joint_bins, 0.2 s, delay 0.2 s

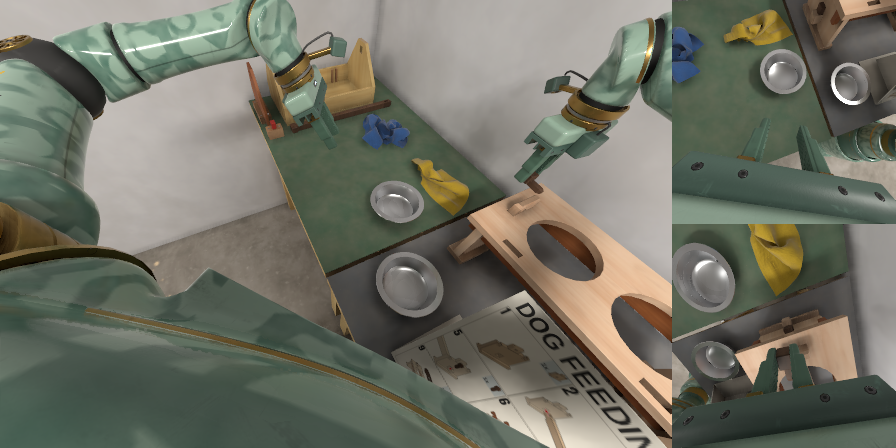R joints 93 24 -80 63 -136 120 -45, 594 -182 240, -2 0 -100, 68 -73 -1, 17. L joints 94 59 -84 103 -100 82 -52, 504 221 263, 14 -45 -88, -94 -34 2, 38. Torso joints 350. Base. Camera 124 30 573, 48 23 -84, 43 -90 0

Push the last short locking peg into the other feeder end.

123 126 128 124 128 121 126 1 128 128 128 128 128 128 128 88 128 128 128 128
